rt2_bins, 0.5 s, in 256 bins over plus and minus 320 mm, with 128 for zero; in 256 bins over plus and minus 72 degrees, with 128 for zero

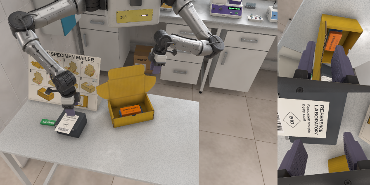R 476 -393 956, 1 0 -100, -98 21 -1, 62. L 369 51 1046, 9 -17 -98, 99 7 8, 30. Base. Camera 1256 -259 1758, -70 18 -69, 22 97 2

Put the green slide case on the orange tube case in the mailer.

0 114 80 114 128 129 114 88 128 128 128 128 128 128 174 128 128 128
